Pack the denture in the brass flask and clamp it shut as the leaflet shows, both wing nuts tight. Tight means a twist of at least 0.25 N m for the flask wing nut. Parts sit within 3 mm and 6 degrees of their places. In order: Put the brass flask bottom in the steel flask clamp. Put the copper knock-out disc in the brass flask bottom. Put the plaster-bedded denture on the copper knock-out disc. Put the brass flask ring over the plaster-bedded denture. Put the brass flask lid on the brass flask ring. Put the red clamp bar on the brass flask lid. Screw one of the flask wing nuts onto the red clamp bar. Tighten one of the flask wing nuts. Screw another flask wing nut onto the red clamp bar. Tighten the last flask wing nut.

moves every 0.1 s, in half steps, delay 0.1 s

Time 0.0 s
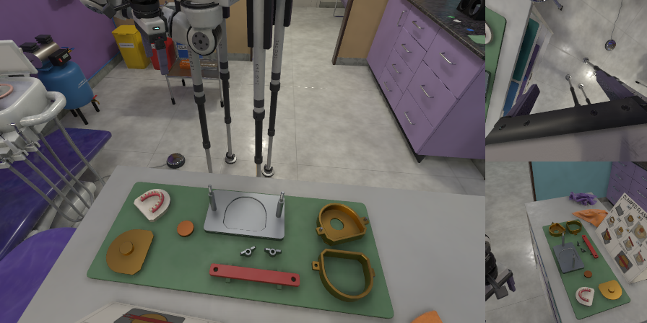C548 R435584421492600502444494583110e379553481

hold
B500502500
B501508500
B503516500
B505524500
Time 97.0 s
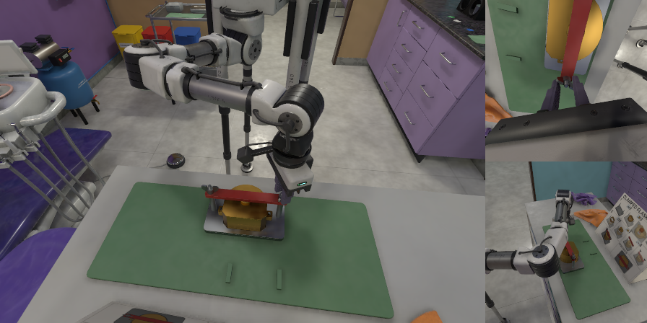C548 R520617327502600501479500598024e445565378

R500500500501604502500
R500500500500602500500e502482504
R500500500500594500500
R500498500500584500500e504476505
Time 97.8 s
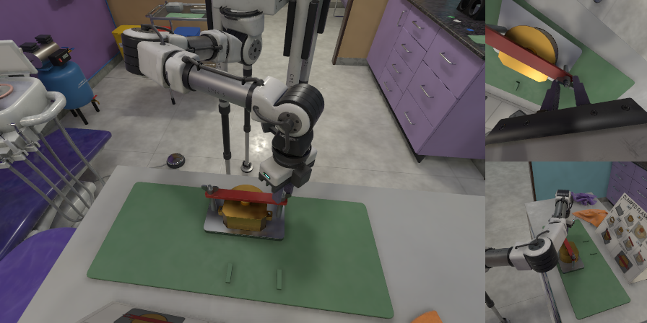C548 R520617327502600501580498560025e446558379

hold
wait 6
R500496500500502500508
hold
hold
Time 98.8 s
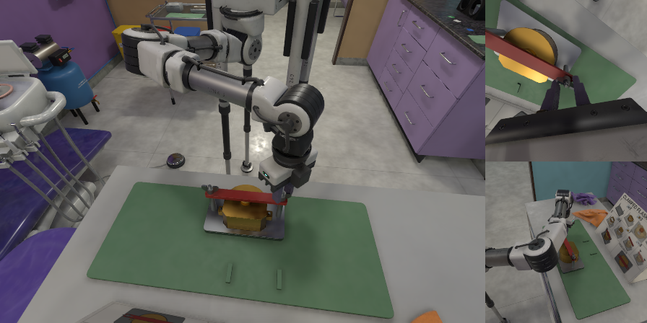C548 R520617327502600501581498559026e446558379

hold
R500500500
hold
R500492500500500500540
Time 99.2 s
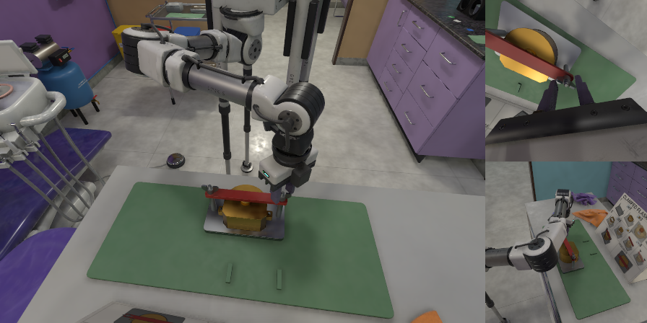C548 R520617327502600500581498558034e446558379

R500472500500500500540
R499446498500500500532e505472506
R499422498496500500500e504458513
R500420496486500498500e494466519
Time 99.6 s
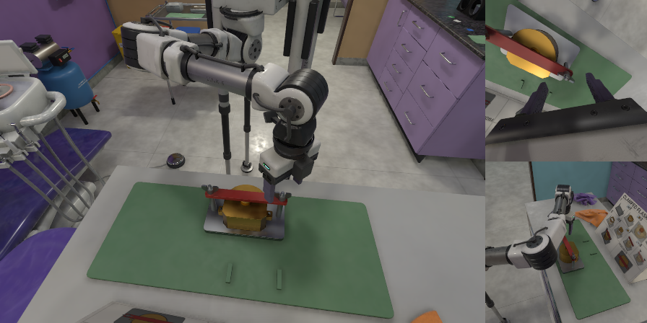C548 R520609327502600500581499558074e446555380

R502436495476498496500e480492519
R501456493469498495500e473508518
R500466491466498494500e469502524
R502468490465500492500
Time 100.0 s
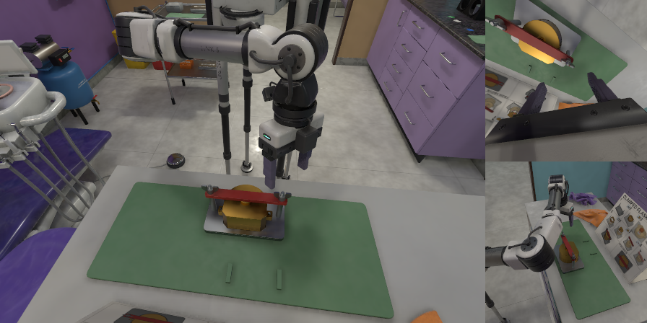C548 R520597325504598482581507558079e443552384

R502472490465500492500
R502474490466500494500
R500476491468502493500
R501478493472502493500
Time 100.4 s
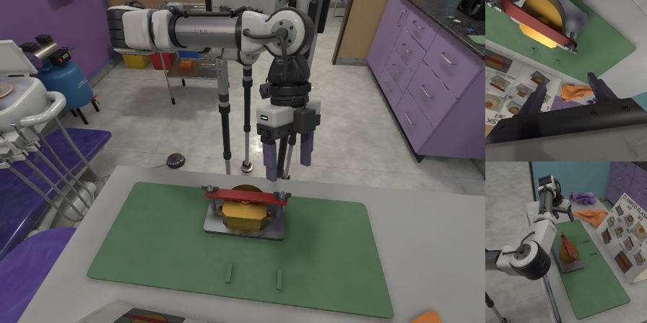C548 R520591323508591459581518555079e438551389

R500486496479502494500
R501492497487502495500
R502496499
hold
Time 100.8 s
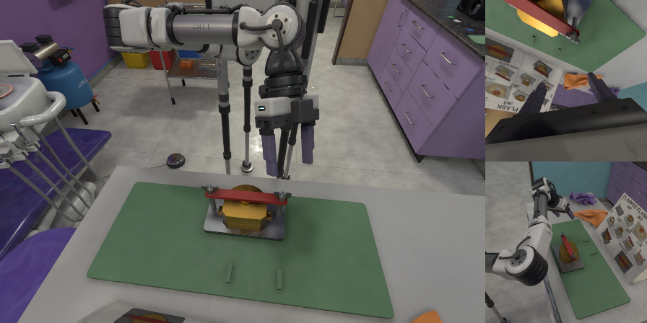C548 R520588323511584447583522551079e434551393

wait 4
R500502500
hold
R500502500
hold
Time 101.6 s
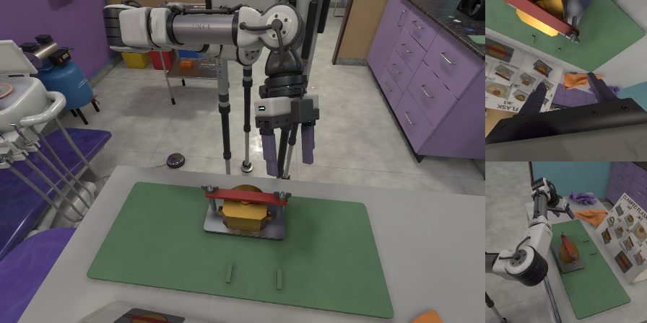C548 R520589323511584447583521551079e434551393

hold
hold
hold
hold
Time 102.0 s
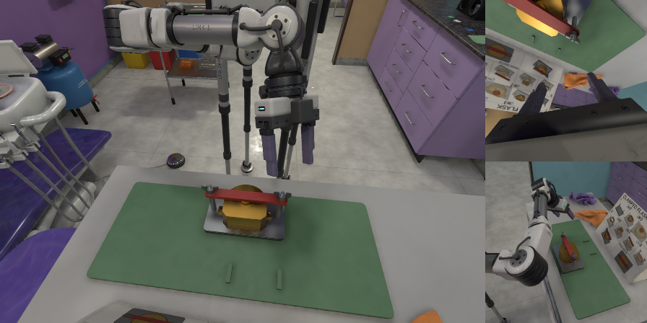C548 R520589323511584447583521551079e434551393

hold
hold
hold
hold
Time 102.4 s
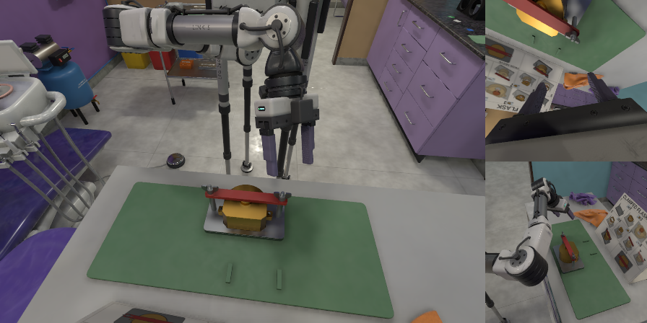C548 R520589323511584447583521551079e434551393

done
